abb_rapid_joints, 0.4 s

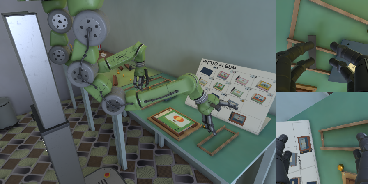R joints 34 -21 46 83 158 76 -42, 506 -488 112, 56 -39 -74, -77 9 -63, 126, tips 18 -73 147, 18 74 147, -18 74 147, -18 -74 147. L joints -21 -15 59 65 126 136 -13, 467 61 90, 5 3 -100, 95 31 6, 29, tips 18 23 146, 18 -23 146, -18 -22 146, -18 23 147. Torso joints 788. Base. Camera -175 -826 611, 50 73 -46, 81 -59 -5
T_ROB_R: MoveAbsJ [34.1,-21.5,46.3,82.6,158.1,76.3,-42.0], vmax, fine, tool0;
T_ROB_R: g_MoveTo 126.1;
T_ROB_R: Set_thumb [18.4,-73.5,147.2];
T_ROB_R: Set_index [18.4,74.2,147.1];
T_ROB_R: Set_middle [-18.4,73.6,146.8];
T_ROB_R: Set_ring [-18.4,-73.9,146.7];
T_ROB_L: MoveAbsJ [-20.9,-15.1,59.1,65.2,126.2,136.2,-13.0], vmax, fine, tool0;
T_ROB_L: g_MoveTo 29.3;
T_ROB_L: Set_thumb [18.4,22.7,146.4];
T_ROB_L: Set_index [18.4,-22.6,146.2];
T_ROB_L: Set_middle [-18.4,-22.3,146.2];
T_ROB_L: Set_ring [-18.4,23.1,146.7];
Set_torso [788.3];
Set_base [0.0,0.0,0.0];

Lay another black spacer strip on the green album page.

T_ROB_R: MoveAbsJ [34.0,-21.4,46.0,82.5,158.1,75.8,-41.7], vmax, fine, tool0;
T_ROB_R: Set_thumb [18.4,-73.2,147.2];
T_ROB_R: Set_index [18.4,73.7,147.2];
T_ROB_R: Set_middle [-18.4,72.8,147.0];
T_ROB_R: Set_ring [-18.4,-73.8,146.8];
T_ROB_L: MoveAbsJ [-24.0,-13.3,54.9,64.6,129.7,134.9,-8.1], vmax, fine, tool0;
T_ROB_L: g_MoveTo 29.7;
T_ROB_L: Set_thumb [18.4,22.9,146.5];
T_ROB_L: Set_index [18.4,-22.9,146.3];
T_ROB_L: Set_middle [-18.4,-22.7,146.3];
T_ROB_L: Set_ring [-18.4,23.5,146.1];
Set_base [-0.1,0.2,0.0];
